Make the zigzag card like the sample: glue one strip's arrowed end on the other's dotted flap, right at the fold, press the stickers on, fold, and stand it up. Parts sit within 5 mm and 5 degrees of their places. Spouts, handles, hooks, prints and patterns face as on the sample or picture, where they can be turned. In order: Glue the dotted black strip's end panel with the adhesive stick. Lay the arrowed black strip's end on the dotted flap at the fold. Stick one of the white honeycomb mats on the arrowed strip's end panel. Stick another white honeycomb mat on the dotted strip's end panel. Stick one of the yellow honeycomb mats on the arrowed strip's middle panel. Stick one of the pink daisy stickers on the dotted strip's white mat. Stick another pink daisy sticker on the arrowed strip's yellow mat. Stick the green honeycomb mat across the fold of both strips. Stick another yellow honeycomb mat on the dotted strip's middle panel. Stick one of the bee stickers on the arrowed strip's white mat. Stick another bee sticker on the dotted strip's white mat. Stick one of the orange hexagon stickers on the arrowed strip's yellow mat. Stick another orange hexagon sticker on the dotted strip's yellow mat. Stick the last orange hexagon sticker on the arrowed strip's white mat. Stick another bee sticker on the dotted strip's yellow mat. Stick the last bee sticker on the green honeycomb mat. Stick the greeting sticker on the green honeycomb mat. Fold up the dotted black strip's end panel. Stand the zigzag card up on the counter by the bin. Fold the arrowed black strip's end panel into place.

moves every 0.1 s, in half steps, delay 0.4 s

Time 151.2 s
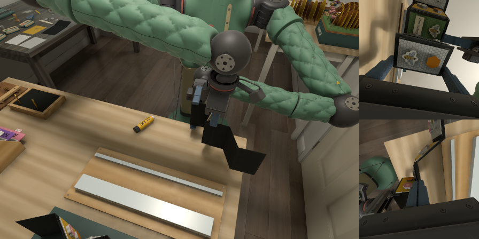C547 R527609348500600500469500405001e413536400 L517621364478501402500400499106e648622382

hold
hold
hold
hold
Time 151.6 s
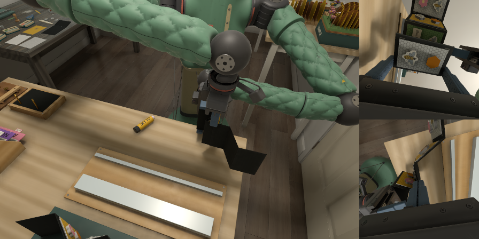C547 R527609348501600500469500405001e413536400 L520621361480501402500400499106e652621383

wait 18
L495498511499500502500
L485498524499504502500
L472498533499508502500e481502493
L464496536500510500500
L459496532500510500500
L456498524500510500500
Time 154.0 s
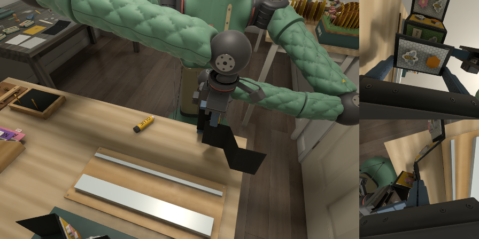C547 R527609348500600500469500405001e413536400 L520621361480501402500400499106e651622383

L459498518500510500500
L464498512500508500500e479500493
L477498507
L491496505497502501500
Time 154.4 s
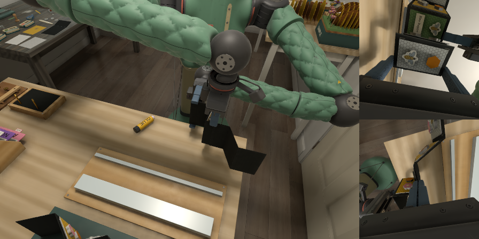C547 R527609348500600500469500405001e413536400 L512621368472501404500400499106e644622381

L500496504497502501510
L503496503500500500500
hold
hold
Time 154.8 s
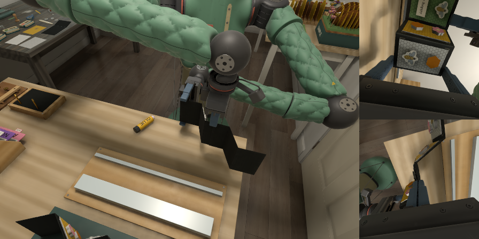C547 R527609348500600500469501405001e413536400 L505621369468501405500400499106e640622379

L500498509
L498498519
L500496529
L507496534
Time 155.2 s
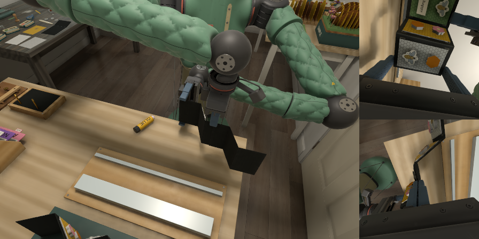C547 R527609348500600500469500405001e414536400 L505621370467501405500400499110e640622379

L509498528e504504502
L506498516
hold
hold
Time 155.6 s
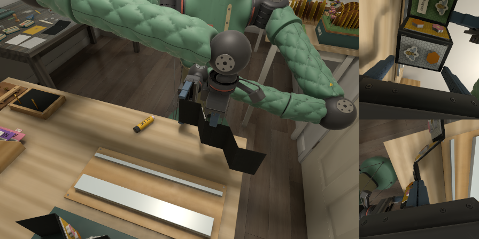C547 R527609348500600500469500405001e414536400 L504621373468501405500400499110e638624379

hold
R499498502500498500500 L502486525
R495498502500494500500 L504474544
R487498500500486500500 L509462537e495488496
